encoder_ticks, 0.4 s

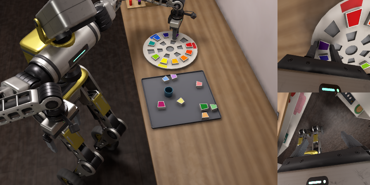R joints -4 113 34 127 -54 97 -132, 279 -291 292, 0 0 -100, 0 -100 0, 110. L joints 114 110 -121 90 -98 82 -6, 243 610 32, 0 0 -100, 20 -98 0, 41. Torso joints 374. Base. Camera 779 -609 1172, -34 52 -78, 85 52 -3
1998,3336,2440,3498,1438,3152,545,110,3343,3299,675,3076,930,2980,1985,41,374,0,0,2048

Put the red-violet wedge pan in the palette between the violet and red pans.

1998,3337,2440,3496,1439,3152,545,110,3349,3306,724,3164,923,3045,2074,41,373,0,0,2048
